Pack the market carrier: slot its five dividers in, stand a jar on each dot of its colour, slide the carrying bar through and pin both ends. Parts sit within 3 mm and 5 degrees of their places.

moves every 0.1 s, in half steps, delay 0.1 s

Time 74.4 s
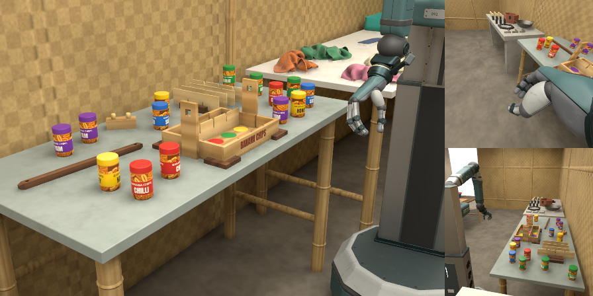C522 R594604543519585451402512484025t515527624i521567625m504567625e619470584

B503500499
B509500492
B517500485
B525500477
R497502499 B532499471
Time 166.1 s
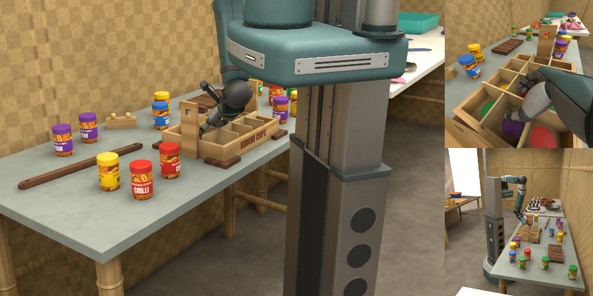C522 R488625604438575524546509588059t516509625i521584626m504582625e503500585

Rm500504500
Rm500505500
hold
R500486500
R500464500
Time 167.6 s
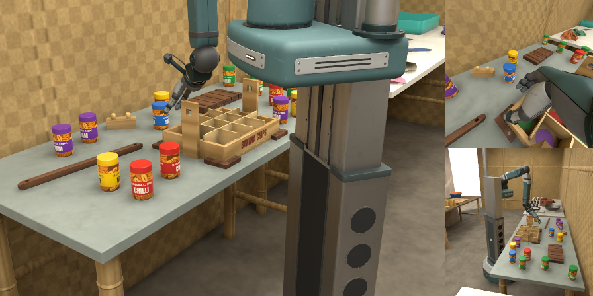C522 R456608606445583501514508599061t515508625i521584626m504585625e485476571

R408502462501468488500
R416502456500468490500
R430500457502474492500
R449500465501480494500
R468500480501488496500
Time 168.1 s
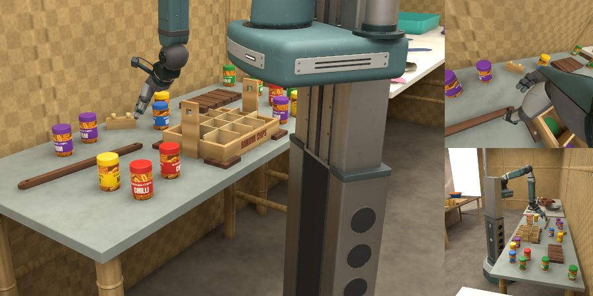C522 R435609596455588488487507599061t515508625i521584626m504585625e475475563

R486500491
hold
hold
hold
B496500497
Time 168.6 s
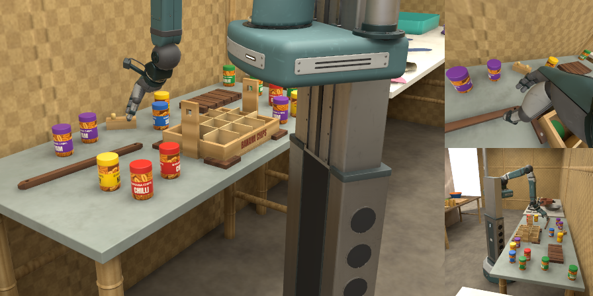C522 R432609594456589487484507598061t515508625i521584626m504585625e474475562

B485500488
B469501477
R505498503 B455501467
B447502463
B446502461
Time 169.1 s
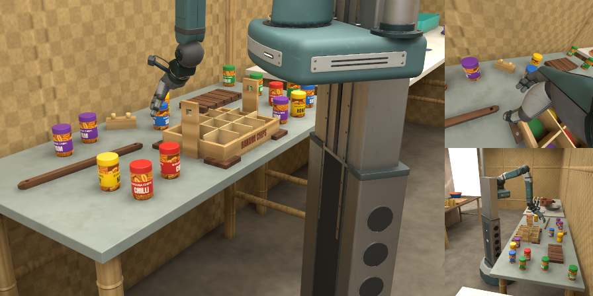C522 R457609609455589491493507600061t515508625i521584626m504585625e496475572

B451502464
B460501472
B474500483
R496500498
hold
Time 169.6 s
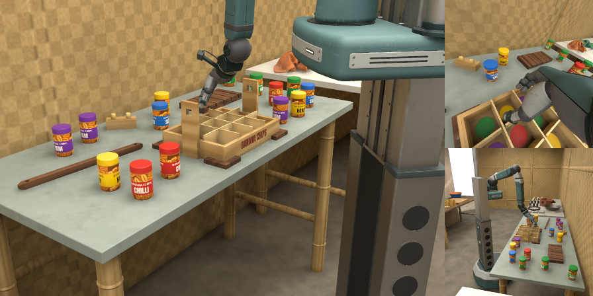C522 R484609620454589494502507600061t515508625i521584626m504585625e519475581

hold
hold
hold
hold
hold
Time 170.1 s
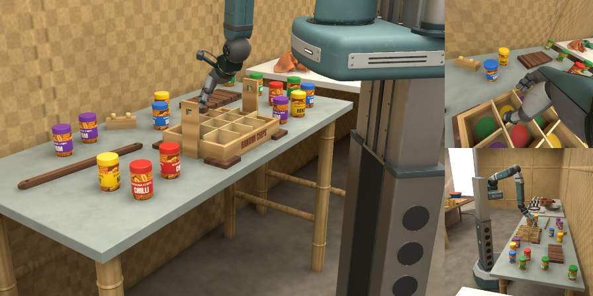C522 R483609620454589495502507600061t515508625i521584626m504585625e518475580

R476498493500494500500
R455496488502490500500
R427494480502484500500
R409494475502480500500
R399494471502480500500
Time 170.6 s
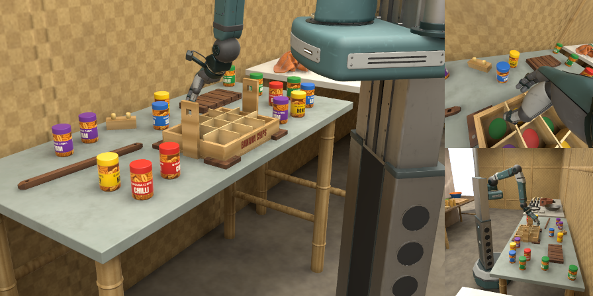C522 R469608616455589491491506599061t515508625i521584626m504585625e512476576

R397492470502480502500
R398492468502480502500
R396492468502480502500
R395492470502482502500
R397492470502482502500
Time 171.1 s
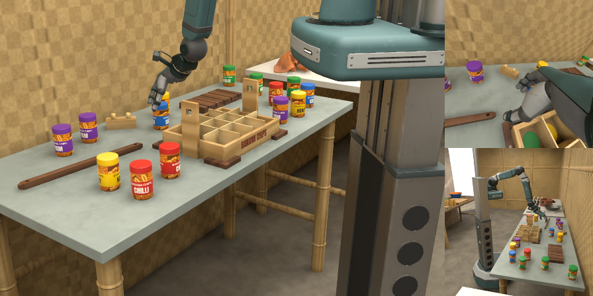C522 R442606608457589484473504596061t515508625i521584626m504585625e501479567

R398492468502484502500
R398492468502484502500
R398492468502484500500
R397490470502486502500
R397492470502486502500
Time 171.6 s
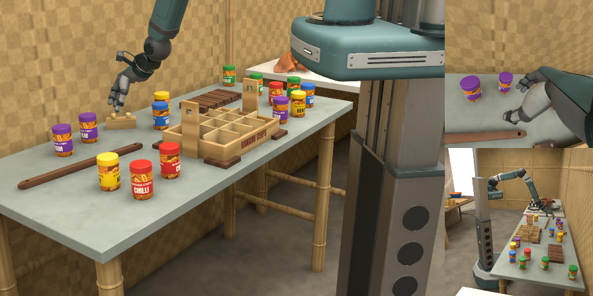C522 R415604600459589479459502591061t515508625i521584626m504585625e492485559

R397492470502486502500
R397492470502486502500
R401496471502488502500
R409506473502490502500
R425520478502492502500
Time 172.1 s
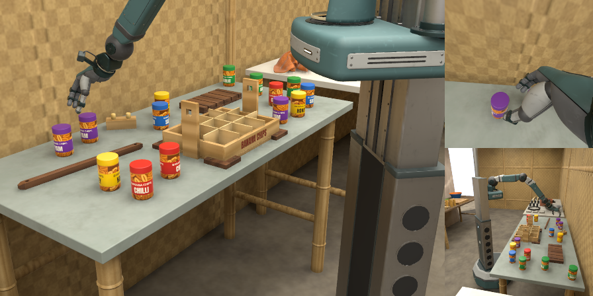C522 R388603593461589475448501586061t515508625i521584626m504585625e485500552

R457532488
R484538495
R498524500500500502500
R502510500
hold
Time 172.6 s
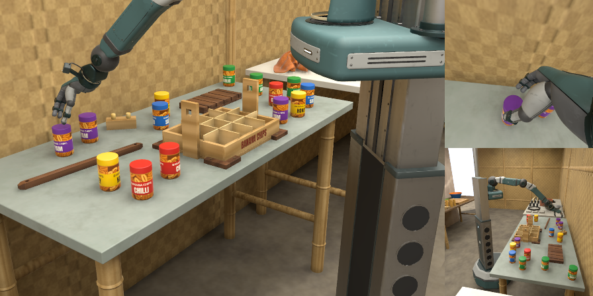C522 R382610591460588475446500584061t515508625i521584626m504585625e484511551

hold
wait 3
R498498500
hold
hold
hold
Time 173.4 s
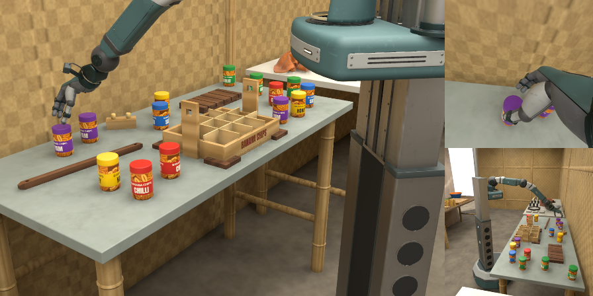C522 R382610591460588475446500584061t515508625i521584626m504585625e484511551

R500516502
R500534502
R500542500
R500536500
R500522500
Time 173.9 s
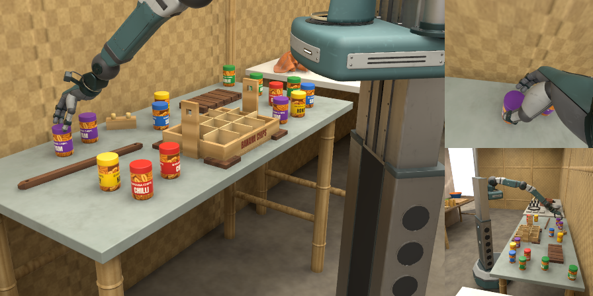C522 R382617591461588475446500584061t515508625i521584626m504585625e485520550

hold
hold
hold
Rt500504500i500496500m500495500
hold
Rt500504500i500495500m500495500
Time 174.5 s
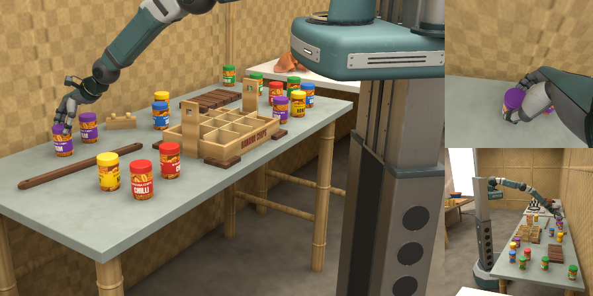C522 R382618591460588475446500584056t516511625i521581626m504581625e485521550

Rt499504500i500495500m500495500
Rt499504500
Rt500504500
Rt500505499i500497499
Rt501511499i500493499m500497499
Rt501516497i500490498m500495498
Rt501515498
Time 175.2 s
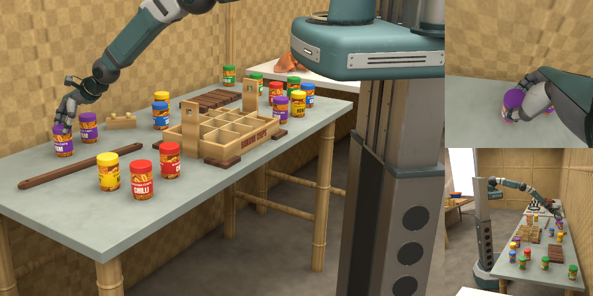C522 R382618591460588475446500584047t515515624i521577625m504578625e485521550

R500486500t501516498i499489499m500493499
R502464500
R514444505500502500500t501515498
R536434510500504500500t501514498i500491498m500494499
R561440515500506500500t501512499i500492499m500496499
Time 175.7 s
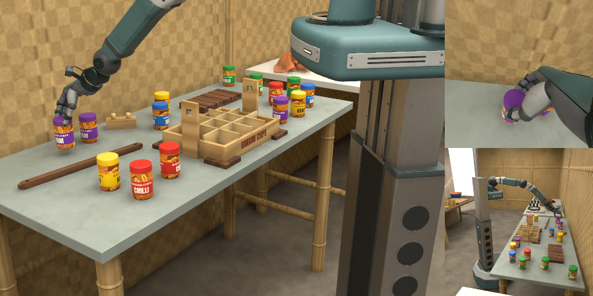C522 R385608592459588476448499585047t515515624i521576626m504577625e485506552

R583462519500508498500t501510499i500494499
R597480521498510498500t501509499
R603490524498512498500i500495499m500497499
R603492526500512500500t500509499
R603492526500512500500
